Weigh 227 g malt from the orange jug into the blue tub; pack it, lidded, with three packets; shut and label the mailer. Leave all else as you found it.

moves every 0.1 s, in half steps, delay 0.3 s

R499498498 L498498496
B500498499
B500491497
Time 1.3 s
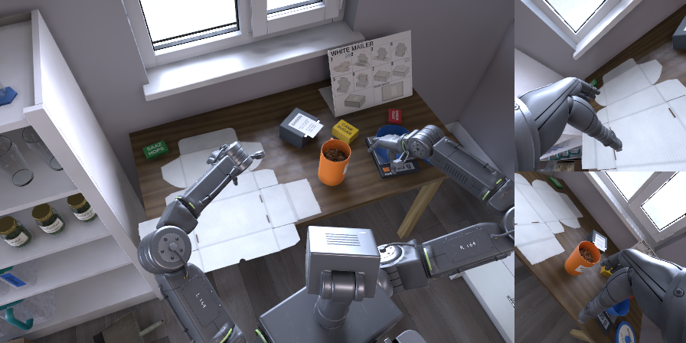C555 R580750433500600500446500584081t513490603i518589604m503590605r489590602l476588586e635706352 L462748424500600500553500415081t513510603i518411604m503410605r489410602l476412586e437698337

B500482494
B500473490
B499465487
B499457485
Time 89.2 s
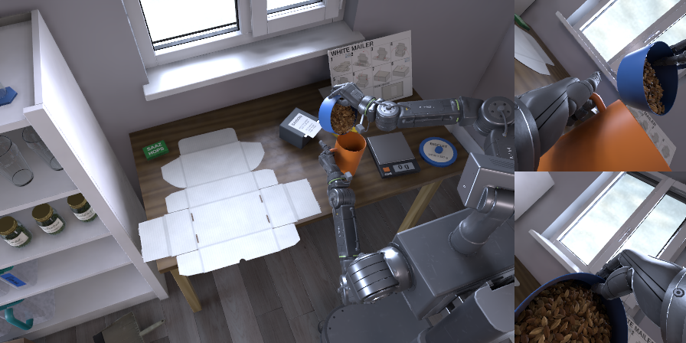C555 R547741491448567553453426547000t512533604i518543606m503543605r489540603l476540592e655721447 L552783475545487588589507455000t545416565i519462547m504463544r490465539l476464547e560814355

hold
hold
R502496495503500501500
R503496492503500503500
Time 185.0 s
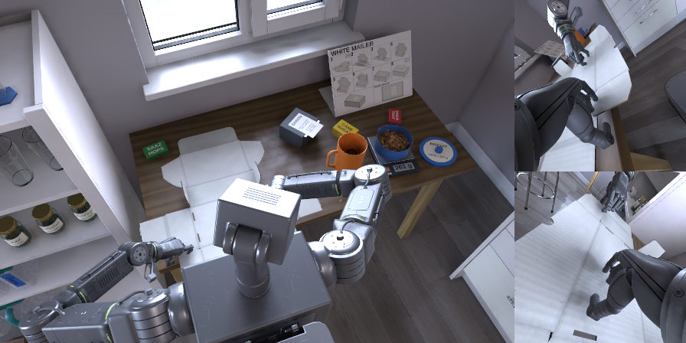C555 R477815415500600501401500487028t512512590i513568591m506536562r491533555l482533550e566741404 L420814382510599507416513447028t513489590i513432591m505464562r492466556l482467550e362743310

L525478506
L523466507
L523456507
L526450508
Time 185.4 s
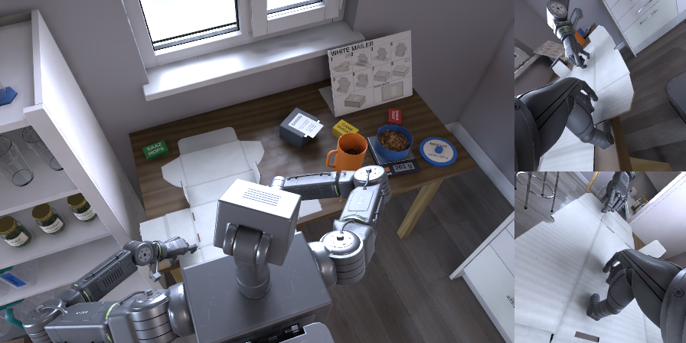C555 R477816415500600501401500488028t512512590i513568591m506536562r491533555l482533550e566742404 L423814383510599507416513447028t513489590i513432591m505464562r492466556l482467550e363744311

L536448512
Rt501499501 L549446515503500497500
Ri499501502 L556446516511500482500t501501500
L560450514521502464500
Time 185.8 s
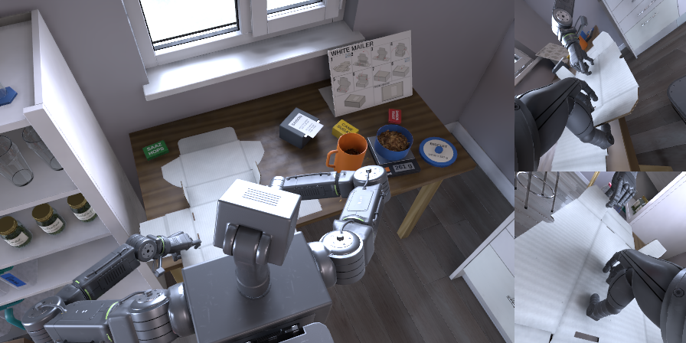C555 R477815415500600501401500487028t513512590i513567591m506536562r491533555l482533550e566742404 L427806384510599507416512447028t513489590i513432591m505464562r492466556l482467550e362743313

Rt501498500 L562464515529502453500
L565480516531500453500
L567504520523498463500
L564528519513498476500t500499500
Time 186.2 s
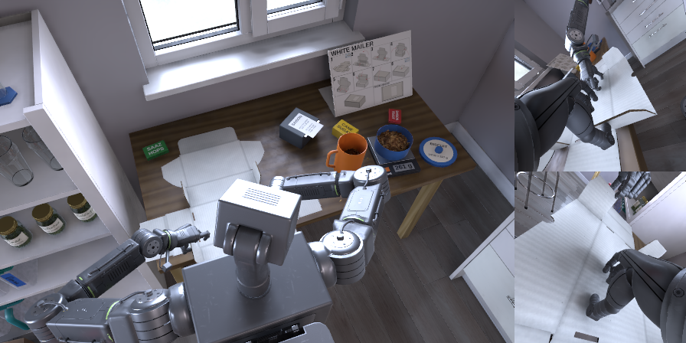C555 R477815415500600501401500487028t513511591i513567591m506536562r491533555l482533550e566742404 L437798387523596514418527449029t513490591i513432591m505464562r492466556l482467550e363744315

L553550515
Ri499502501 L538564511505500496500
Ri499503501 L522568505
L510562502
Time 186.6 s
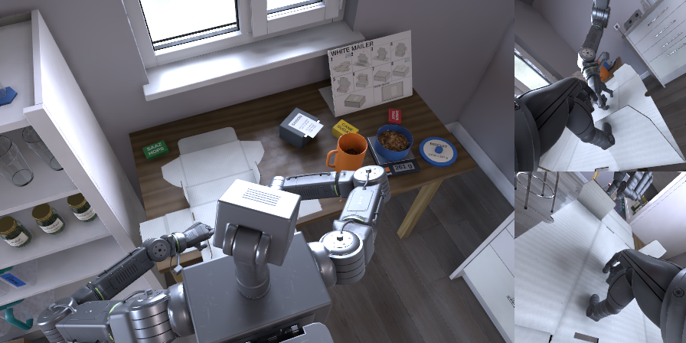C555 R476815415500600501401500487028t512511590i513567591m506536562r491533555l482533550e566742404 L449799391541587526426549453029t513489591i513432591m505464562r492466556l482467550e367752315

Rt502499500 L504542498
L500516500e503504503
L500480500
L501446502497500503500t500502500
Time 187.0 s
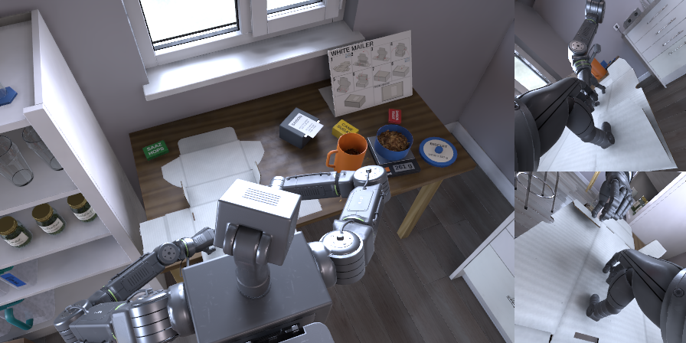C555 R477815415500600501401500487028t512511590i513567591m506536562r491533555l482533550e566742404 L452809392542586527427550454028t513488591i513432591m505464562r492466556l482467550e373761316

Ri499503502 L489412505491502513500
L475400514483504525500t499501500
L466434545476508542500
Rt502498501 L465484576470512554500
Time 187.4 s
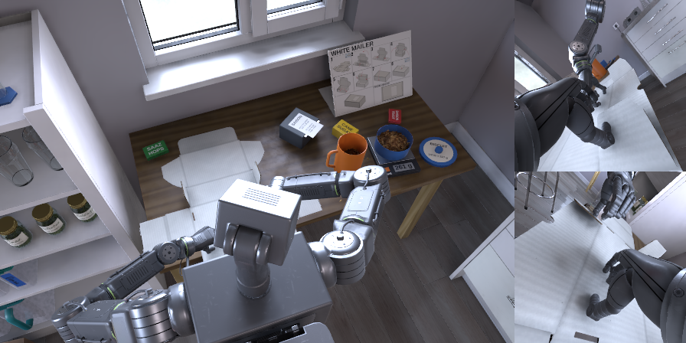C555 R477815415500600501401500487028t513511590i513567591m506536562r491533555l482533550e566742404 L452805392541587526426549454028t513489591i513432591m505464562r492466556l482467550e371758317

Ri499504502 L472544577469512556500
L478584557473508550500t501500500
L487594528483504534500
L493582510491500519500
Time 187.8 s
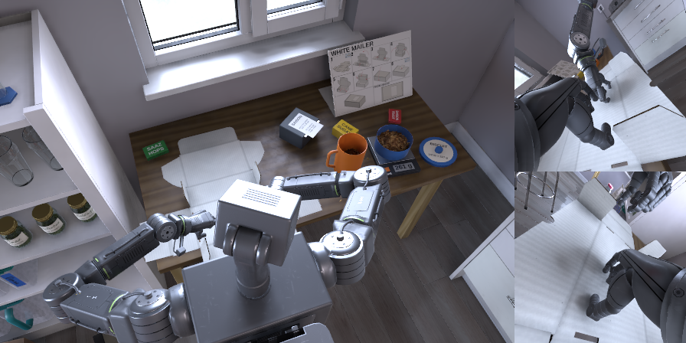C555 R477815415499600501401500487028t513511591i513567591m506536562r491533555l482533550e566742404 L446797400519597511415522453029t512489591i513432591m505464562r492466556l482467550e368748329

L498552501497500508500
hold
Rt501498500
hold
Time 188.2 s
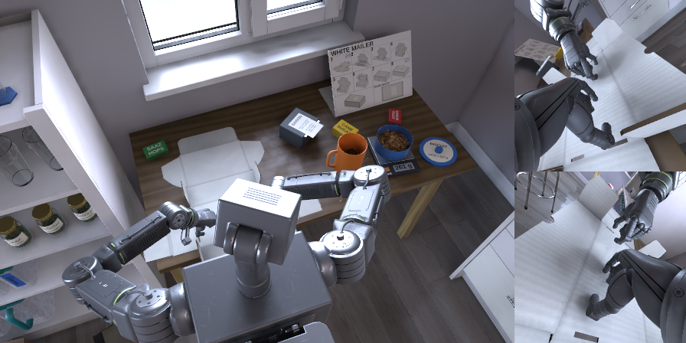C555 R477815415499600501401500487028t513511591i513567591m506536562r491533555l482533550e566742404 L443812405500600500411500454029t513489591i513432591m505464562r492466556l482467550e375751341

Ri499504501
Rt502498500
R505498497i499505501 L499504498
R509474500 L499510498
R530452508499502503500 L499516498
R562438520499506507500t499500500i500499500 L501516497
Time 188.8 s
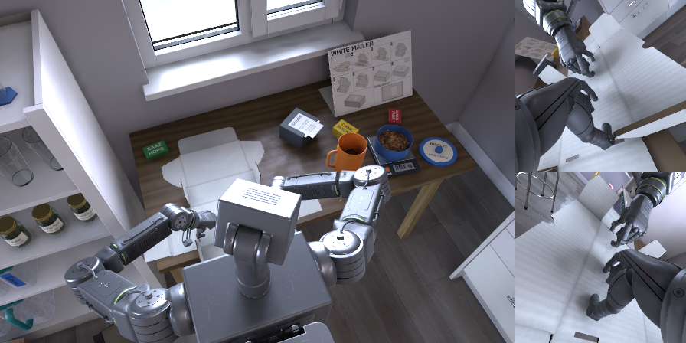C555 R477815415499600501401500487028t513511591i513568591m506536562r491533555l482533550e566742404 L443813405500600500411500454029t513489591i513432591m505464562r492466556l482467550e376752341

R594438531499510512500t499501500i501496499 L503514497
R613442538498510514500
R617450529498510514500t499501500
R617460505498508514500 L501512497t500499500
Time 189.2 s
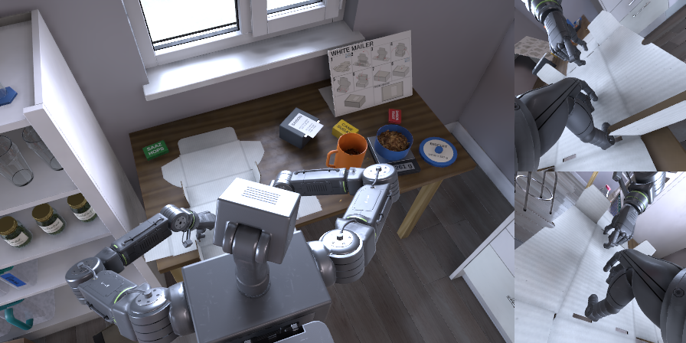C555 R483808417497600500401498489031t514510591i512571592m506536562r491533555l482533550e571738403 L443815405500600501411500454029t513489590i513432591m505464562r492466556l482467550e376753341

R606480471
R586504438500504504500
R556526434 Li500500501
R526542452e515496480
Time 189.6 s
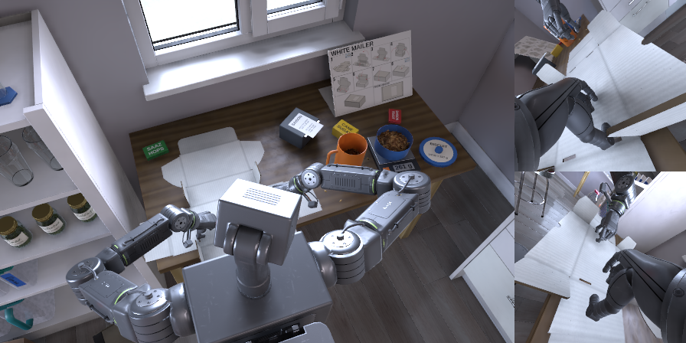C555 R503800420489599500401489495029t513511591i513568591m506536562r491533555l482533550e588732392 L443815405499600501411500454029t513489591i513432591m505464562r492466556l482467550e376753341

R502540477 Lt501499500
R487528491
R479512492
R476504491
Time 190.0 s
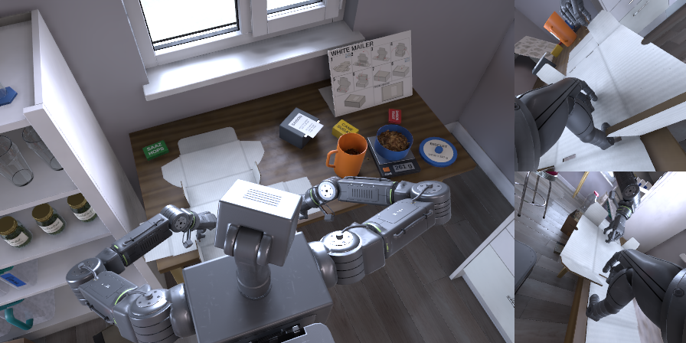C555 R512804411488599500401488496029t513511591i513568591m506536562r491533555l482533550e597728382 L443815405499600501411500454029t513489591i513432591m505464562r492466556l482467550e376753341

R476494491
R473482490
R466470489
R457462487499500503500 Li499501502
